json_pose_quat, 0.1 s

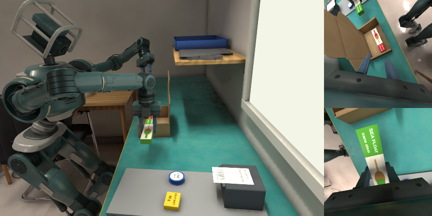R 502 -130 116, 0 0 -100, 100 10 0, 41. L 408 293 243, 18 -55 -82, -80 41 -45, 40. Base. Camera 707 -949 539, -16 92 -36, 99 16 -4
{"right": {"position": [0.502, -0.130, 0.116], "rotation": [0.000, -0.671, -0.741, -0.001], "gripper": 0.041}, "left": {"position": [0.408, 0.293, 0.243], "rotation": [0.055, 0.456, -0.838, 0.296], "gripper": 0.040}, "base": [0.000, 0.000, 0.000]}

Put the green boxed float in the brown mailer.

{"right": {"position": [0.491, -0.080, 0.121], "rotation": [0.000, -0.665, -0.747, -0.001], "gripper": 0.039}, "left": {"position": [0.407, 0.293, 0.243]}}
